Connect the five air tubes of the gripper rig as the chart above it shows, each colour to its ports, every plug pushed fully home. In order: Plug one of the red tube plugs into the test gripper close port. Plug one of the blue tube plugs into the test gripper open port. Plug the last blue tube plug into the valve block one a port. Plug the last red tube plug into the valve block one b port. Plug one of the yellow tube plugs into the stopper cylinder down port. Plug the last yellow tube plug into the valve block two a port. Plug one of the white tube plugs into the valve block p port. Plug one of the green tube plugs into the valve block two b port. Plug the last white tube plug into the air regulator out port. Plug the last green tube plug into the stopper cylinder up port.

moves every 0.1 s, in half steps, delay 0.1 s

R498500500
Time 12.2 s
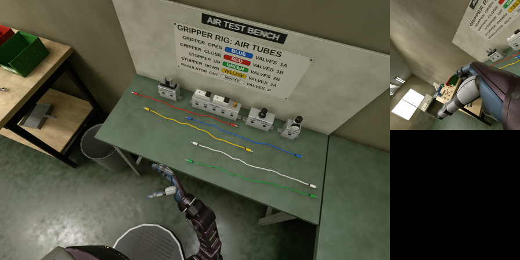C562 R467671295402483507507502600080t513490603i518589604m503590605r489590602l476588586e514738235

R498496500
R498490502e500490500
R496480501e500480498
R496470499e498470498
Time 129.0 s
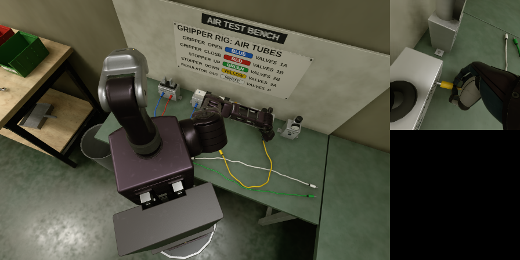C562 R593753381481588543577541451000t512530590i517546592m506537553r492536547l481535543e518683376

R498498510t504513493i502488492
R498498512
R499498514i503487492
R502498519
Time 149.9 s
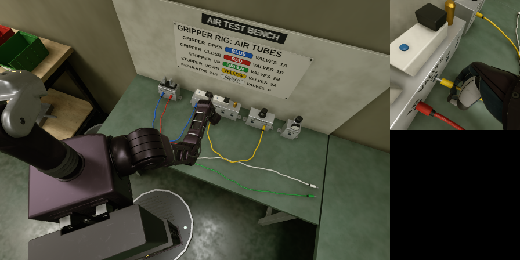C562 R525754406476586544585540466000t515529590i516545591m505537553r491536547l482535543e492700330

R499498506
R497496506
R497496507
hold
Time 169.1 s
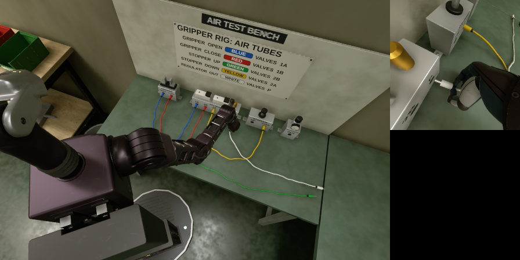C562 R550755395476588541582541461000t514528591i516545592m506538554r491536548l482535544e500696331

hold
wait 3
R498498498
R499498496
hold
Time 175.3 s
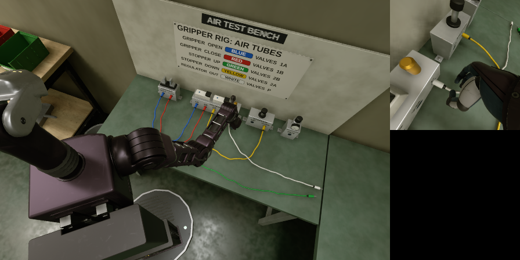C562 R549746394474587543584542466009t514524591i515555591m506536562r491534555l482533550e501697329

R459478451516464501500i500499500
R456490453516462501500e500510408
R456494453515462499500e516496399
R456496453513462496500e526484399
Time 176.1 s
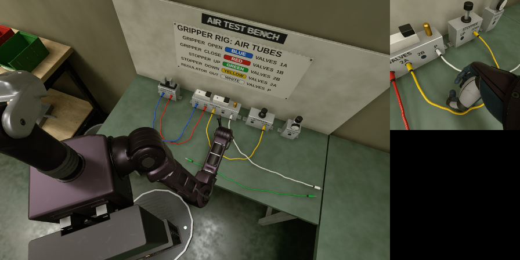C562 R531741374454580540589540522008t514524591i515554591m506536562r491534555l482533550e502698291

R456498455510462492500
R457498457510464490500
R457498457509464487500e512464437
R455500457507464487500e522454439
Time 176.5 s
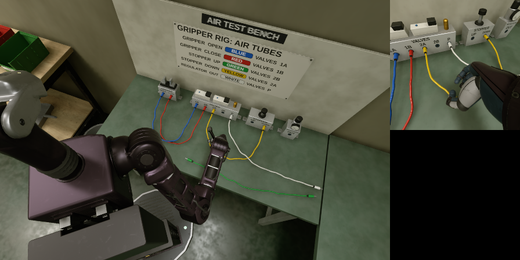C562 R523741364451581532582531548008t514524591i515554591m506536562r491534555l482533550e500694277

R457500457507464485500e517456446
R457500459507466485500
R457500459507466483500
R457500459506466481500
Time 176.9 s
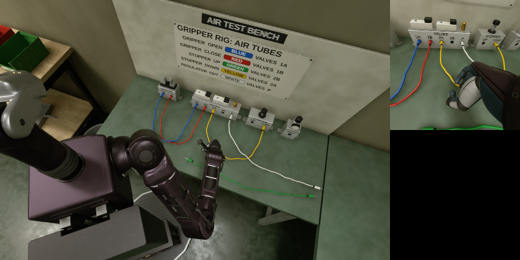C562 R514741355453585524569519569008t514524591i515554591m506536562r491534555l482533550e503686265

R459500459506466481500
R461502462504468480500
R461506462504468478500
R464512466504472480500
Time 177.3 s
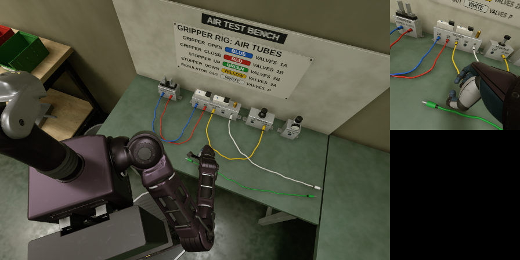C562 R506741345462591517552506585008t514524591i515554591m506536562r491534555l482533550e502679256

R474522477503480486500
R484522489502488492500
R493514497501494496500
hold
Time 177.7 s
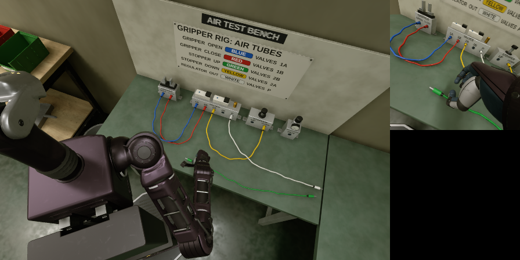C562 R502745341468594514541500591008t514524591i515554591m506536562r491534555l482533550e501676253

hold
R498500502
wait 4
R497500504
hold
hold
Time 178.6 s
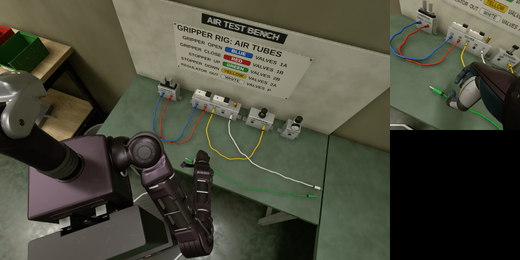C562 R502746341468594514541500591008t514524591i515554591m506536562r491534555l482533550e501676253

hold
R486524508500502500500
R477550516500506498500
R481562515500506498500
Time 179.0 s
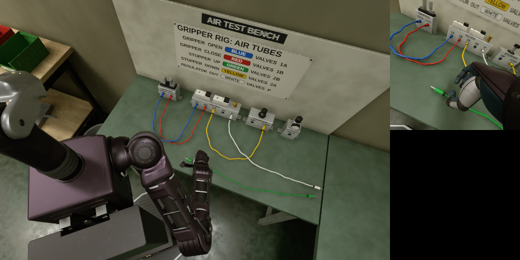C562 R500749342469594514542500591008t514524591i515554591m506536562r491534555l482533550e500678254

R491562506500504500500
R496552501498502500500
R498534502
R498518500
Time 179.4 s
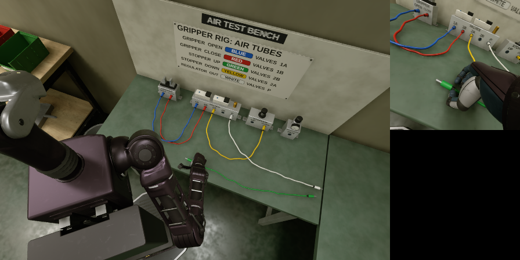C562 R499761343469594515544500590008t514524591i515554591m506536562r491534555l482533550e495685259

hold
R498504502
R498504502t500500501
Ri500501501
hold
Rt499504501i500496501
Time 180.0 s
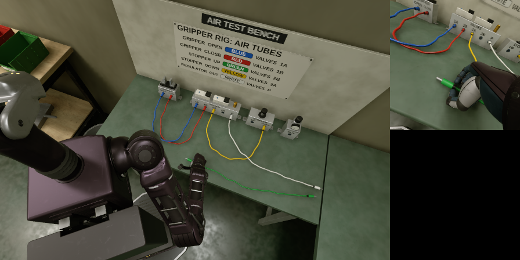C562 R499762343470594515544500590008t515525590i515554591m506536562r491534555l482533550e495686260

hold
Ri500495500
Rt500502500i501495500
Ri501495500
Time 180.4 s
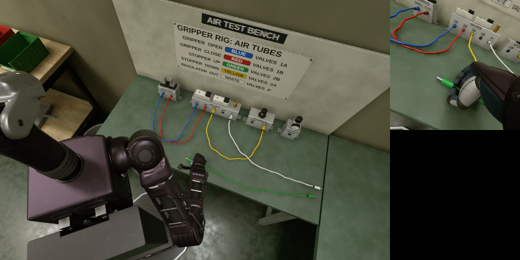C562 R499762343470594515544500590002t515528590i515549591m506536562r491534555l482533550e495686260

Ri501496500
Rt500500499i500499499
Rt500505498i501495497m500500498r500500498l500500498
Rt500509496i501492495m500500497l501500498
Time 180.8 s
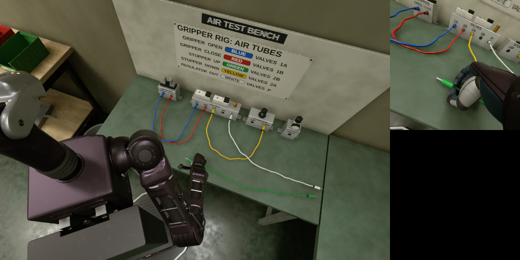C562 R499762343470594515544500590001t515528589i516547591m506536562r491534555l482533550e495686260

Rr500500498
R498500500500502500500m500500497r500500498l501500498
R498484502r500500498
R498464502501506504500m500500497r500500498l500500498
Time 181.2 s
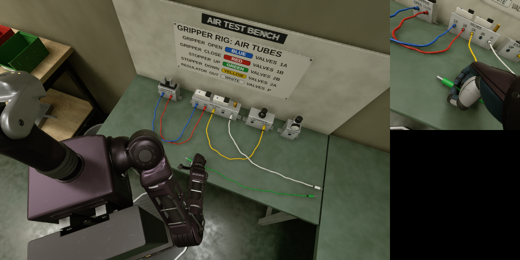C562 R499762343470594515545500589000t515529589i516546590m506537558r491534552l483533547e495686260

R501450504504516511500t500506498i501495498r500500498l500500498
R506446509507524518500t500503499i501497499m500500497r500500498
R514456521506530522500r500500498l500501498
R522468533506532522500t500504499i500496499m500501498r500501498
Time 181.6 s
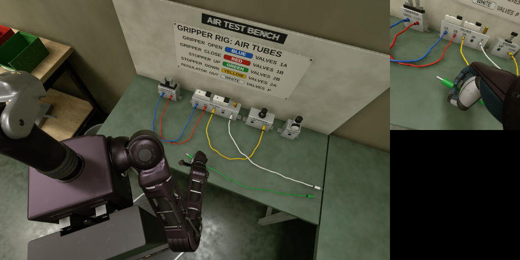C562 R500752345463590522556502583000t515529590i516546591m506537555r492534550l482533545e492684256

R526480542504532519500e493522523
R530488545503534517500e496526530
R532492547503534517500e484534538
R532494547503536515500e484536542
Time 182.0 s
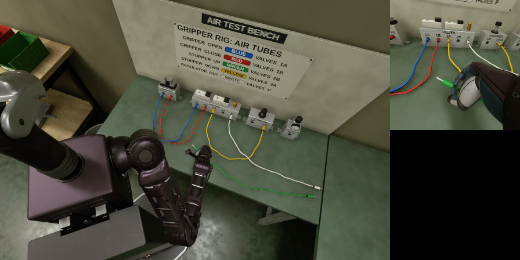C562 R506748354458584535574509567000t515529590i516546592m506537554r492535549l482534544e490689260

R532498547500536512500e494532544
R533498549498536512500t500506497i501494497r500501499l500501499e503528547
R535500552496536509500t501505498i501495497e499530555
R535500550495536507500t501506497i501494497e486534562
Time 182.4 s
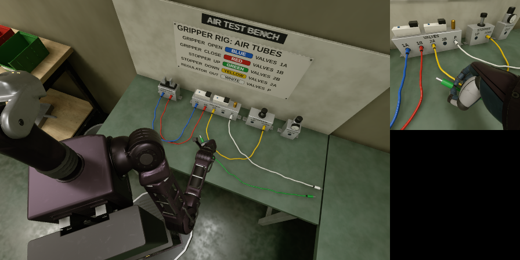C562 R514747364460579546587518546000t514529590i516546592m506537554r492535548l482534543e488696269

R531500549493538507500t501507497i501493496m500500499e474538568
R531502549493538505500t501508496i502492496r500501499
R531502549489536502500t501509496i502492495
R529502548487536502500t501510495i502491494
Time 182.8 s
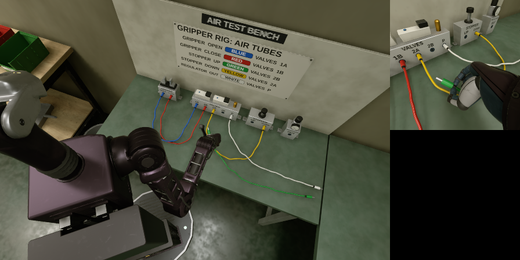C562 R521748375469580551595524520000t515529590i517545592m506537553r492536547l482535543e485703283

R529502548485536501500i499491495
R527504548484536501500
R525506548482534499500
R523506547480534498500
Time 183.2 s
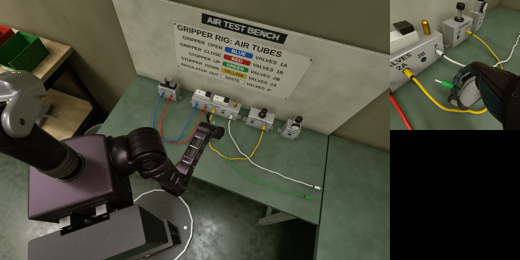C562 R528749385481585549596526491000t514529590i518545592m506537553r492536547l482535543e481707303

R523510547478532496500
R521514547478530496500
R516514542486520497500
R512510533492510498500
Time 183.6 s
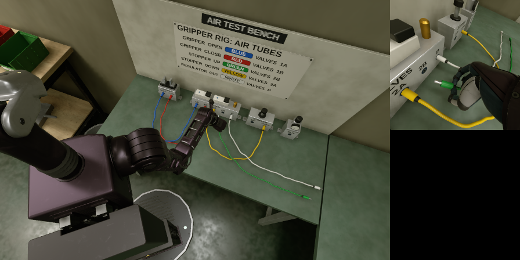C562 R534752395492592539592522467000t514529590i518545592m506537553r492536547l482535543e481705323

R506506520
hold
R498500500t502507497i499494496
Rt501505498i498496498
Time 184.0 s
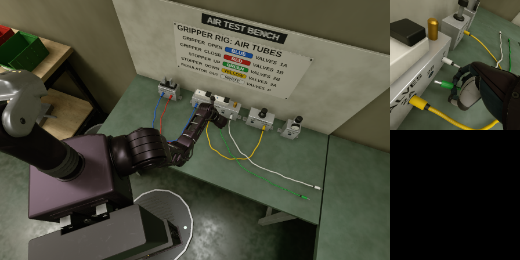C562 R535753398494593537591521464000t514529590i518545592m506537553r492536547l482535543e483703331

hold
Rm500500501r500499501
hold
hold
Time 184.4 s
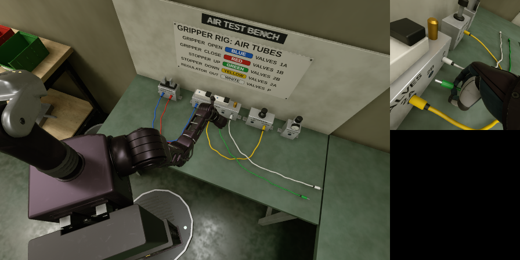C562 R535753398494593537591521464000t513529590i516545592m506537554r492536548l482535543e483703331

R498498498
hold
R498498498
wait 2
R506506503498506500500
R511510506496512501500
R513506509
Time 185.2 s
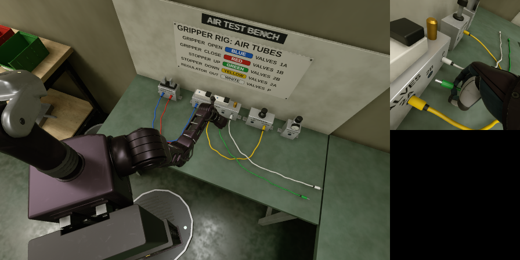C562 R536754398494593537590520463000t513529590i516545592m506537554r492535548l482535543e483702331

R506502509
R503500505500502500500
R500498502
hold
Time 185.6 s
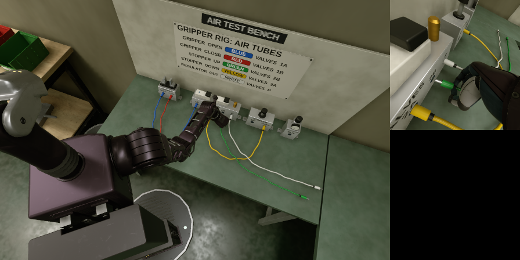C562 R538755400495593536589521458000t513529590i516545592m506537554r492535548l482535543e484701335

hold
R498498500
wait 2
R498498500
R500498502
hold
R501498504
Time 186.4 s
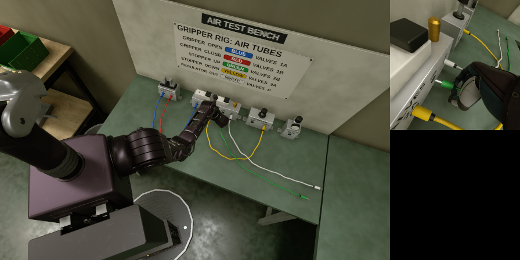C562 R538755401495593536588521458000t513529590i516545592m506537554r492535548l482535543e484700336

R501498504
R501498504
R499496506
R497494507
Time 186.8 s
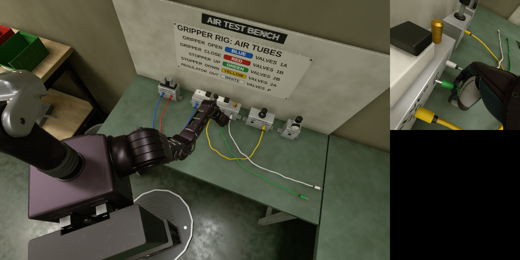C562 R539755402495593536588521458000t513529590i516545592m506537554r492535548l482535543e485700337

R494492509i501494497l500500501
R494492509t503507497
R497492507i502493496m500500499r500501499l500501500
Rt503508496i502492495l500500499
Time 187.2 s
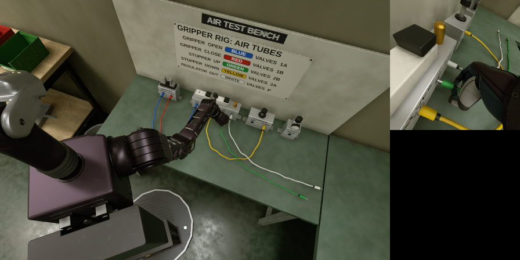C562 R538754403495593536588521458000t512529590i516546592m506537554r492535548l482535544e485699338

Rt503509496i502491495
R499498506t502510495i500490494
hold
hold
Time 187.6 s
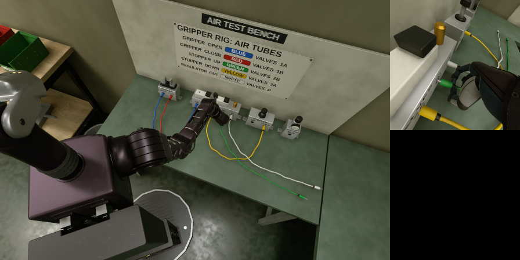C562 R538754403495593536588521458000t515530590i521546593m506537553r492536547l481535543e485699338

hold
hold
hold
R497498506t503512494i502488492
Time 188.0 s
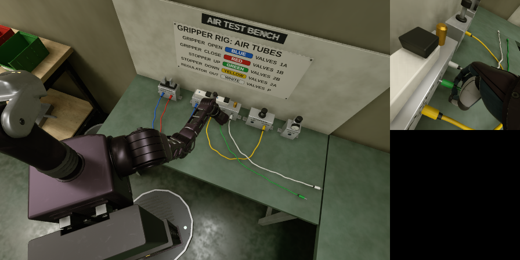C562 R538753403495593536588521458000t513530590i516546592m506537553r492536547l481535543e485699338

R496498509i502487492
R497498514i502487491
R499498516
R502496519
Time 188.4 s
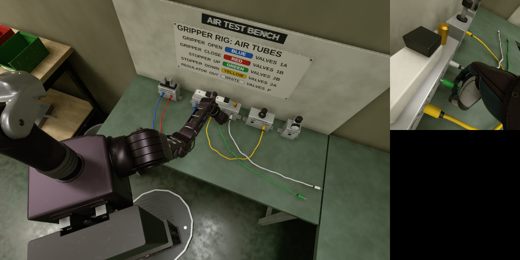C562 R537754404495593535588520458000t513530590i516546592m506537553r492536547l481535543e485699339

R502496521
R502496523
R502498521
R500496518
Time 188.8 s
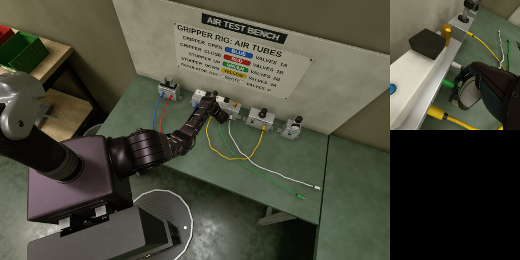C562 R538754405495593535588521457000t512531589i516546592m506537553r492536547l481535543e485697341

R500496520
hold
R500496518
R500496510
R500498500
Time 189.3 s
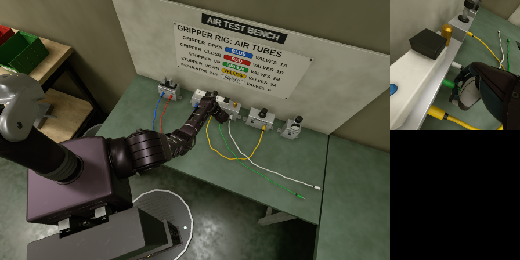C562 R538754406495593535588521457000t512531589i516546592m506537553r492536547l481535543e486697342

R497498493
R494498491
hold
R495498493
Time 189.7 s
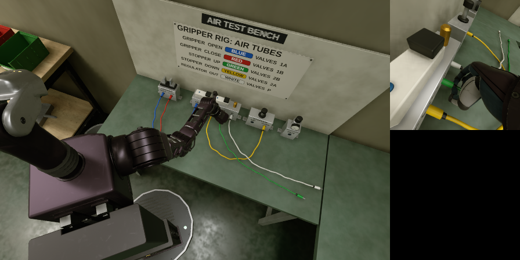C562 R538754405495593536588521458000t513531589i516546592m506537553r492536547l481535543e485699339

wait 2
Ri502487492
Rt502508496i501491494m500500502r499499501l501500501
Rt501500499i500501498m500499506r500498503l501499505
Rt501495501i499508499m499499507r500498507l500499504
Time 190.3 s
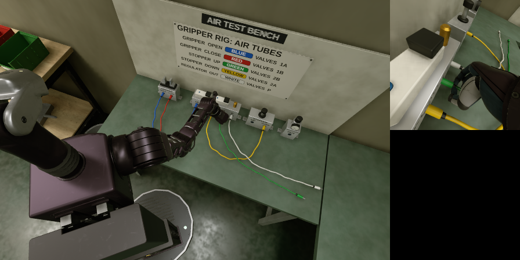C562 R538754405495593536588521458000t514530590i516546592m506537553r492536547l482535543e485699339

Rt500494501i499508499m499499506r500499504l500499505
Rt499494501i498507500m500500504
Rt500497500i499503500r500500502l501499502
Ri499500501
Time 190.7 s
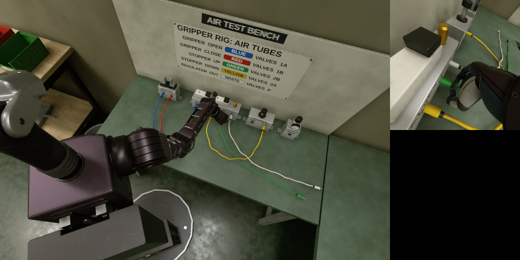C562 R537753404495593536588521458007t515525591i515554591m505536561r492534553l482533549e484699339

R498496498t500501500l500500501
R498476487r500500502l500500501
R501454474r500500501e483512482
R504442450e464518475
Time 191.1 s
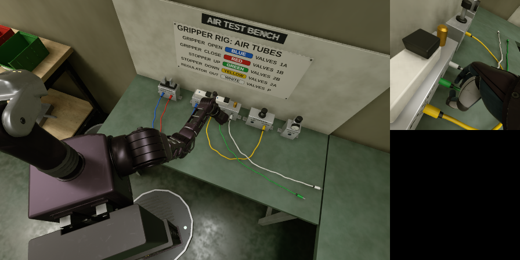C562 R538752403495593536588521458008t515524590i514554592m506536562r492534555l482533550e484699338

R507442430e454518473
R508450418500500500500e442514483
R507460422e439506498
R504476450e460502505
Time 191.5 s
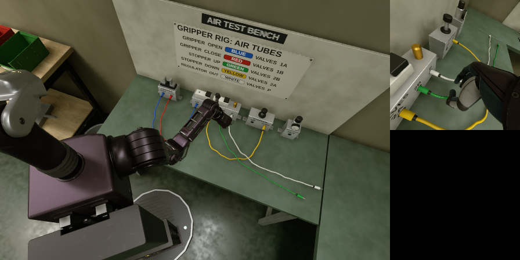C562 R539740390495593537589521458008t514525591i514554592m506536562r492534555l482533550e475703333

R501492482e485500503
hold
R498500500
hold
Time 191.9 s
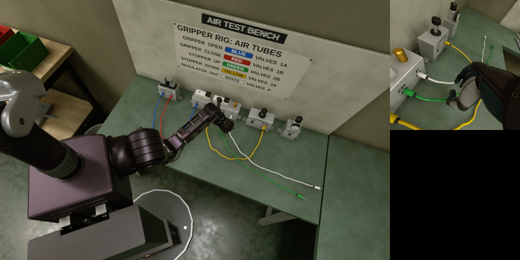C562 R540737384495593536588521458008t514525591i514554592m506536562r492534555l482533550e470703333

R507496495500506498500
R530488483501522494500e505492517
R558480464504542491500e507484536
R579474442505562487500e512476551
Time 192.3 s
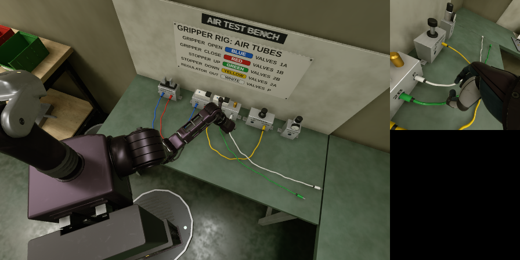C562 R543736382499593537586519452008t514525591i514554592m506536562r492534555l482533550e470703335

R585474419503580484500e516468564
R573480398501590486500e518458573
R548492387498594489500e522448576
R516508385495594495500e522440576
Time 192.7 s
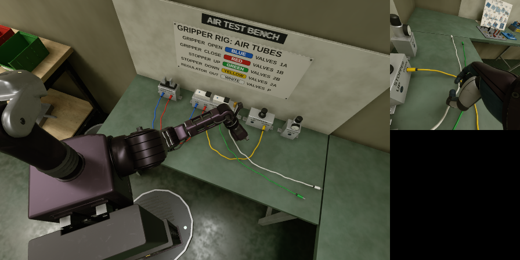C562 R561731366527591532551515415008t514525591i514554592m506536562r492534555l482533550e473696347

R485522397490586500500e523438570
R460528421487572506500e523438561
R447530447486558509500e522440553
R443530469488544510500e521448541
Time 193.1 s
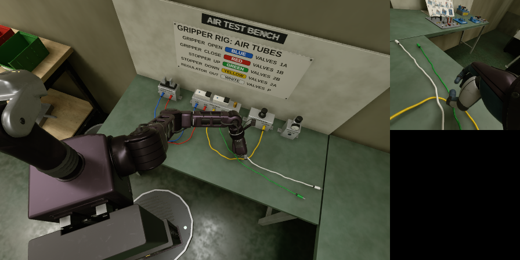C562 R561735344540592506492510401008t514525591i514554592m506536562r492534555l482533550e477684362

R450524484492530509500e517458530
R465514493495518507500e511472516
R480506496e509486508
R492502498498504502500
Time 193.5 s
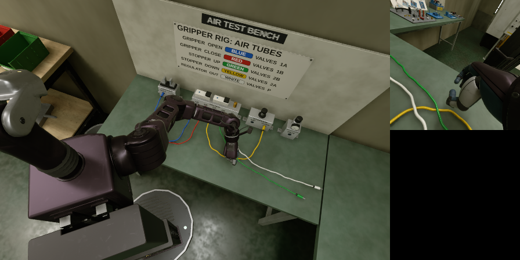C562 R551741339534594492469503405008t514525591i514554592m506536562r492534555l482533550e479675369

hold
hold
B500499500
B497496500
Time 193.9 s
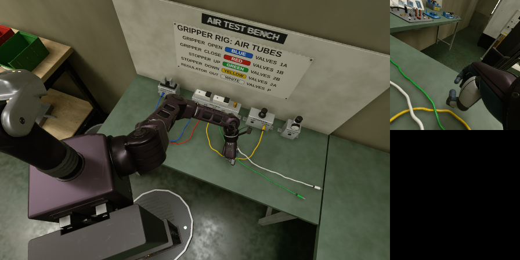C562 R550741339533594490467501405008t514525591i514554592m506536562r492534555l482533550e480674369

B491489500
B485480500
B480472500
B475465500
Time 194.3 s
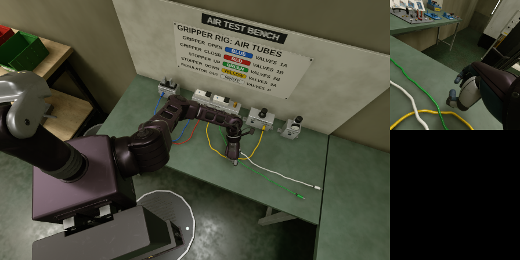C562 R555741338533594490467501405008t514525591i514554592m506536562r492534555l482533550e486674367

B470459500
B466454501
B463450501
B462448500
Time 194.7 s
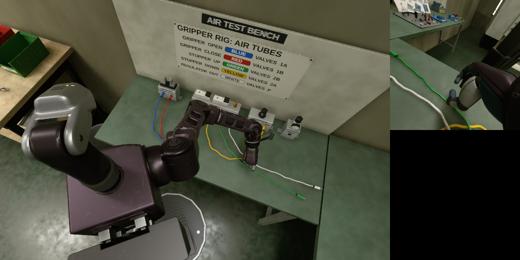C562 R576741331533594490468501405008t514525591i514554592m506536562r492534555l482533550e506674361

B461446500
B461447500
B461448500
B463450500
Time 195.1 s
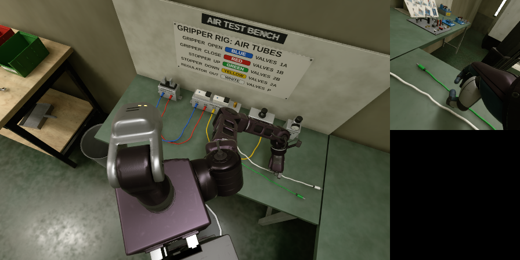C562 R604741322533594490468501405008t514525591i514554592m506536562r492534555l482533550e534674352

B466453501
B469458501
B474465500
B479471500
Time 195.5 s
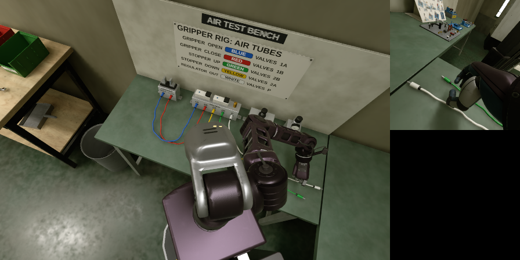C562 R629741315533594490468501405008t514525591i514554592m506536562r492534555l482533550e558674345

B485479500
B490487500
B496495500
hold
